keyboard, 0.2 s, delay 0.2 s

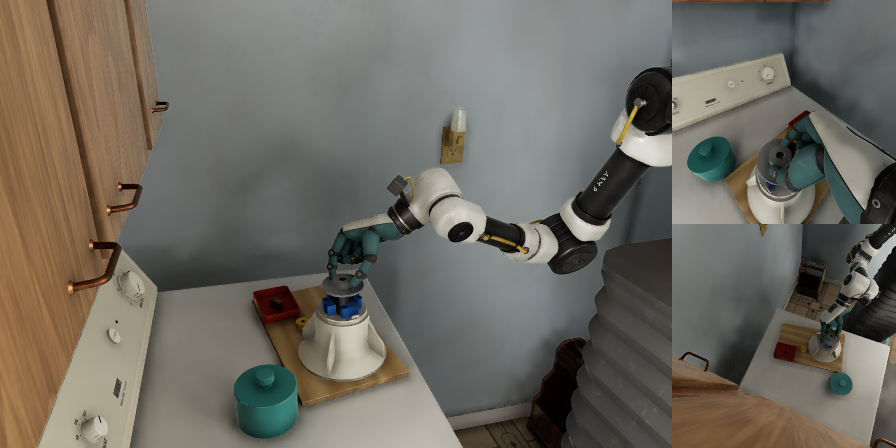R 13 457 798, -38 81 -44, -77 -1 64, 19, tips 16 23 124, 15 70 125, 6 44 65, -10 42 58, -22 41 53. Base. Camera 634, 0 40 91, 100 0 0

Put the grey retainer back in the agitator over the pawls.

> f4 x15
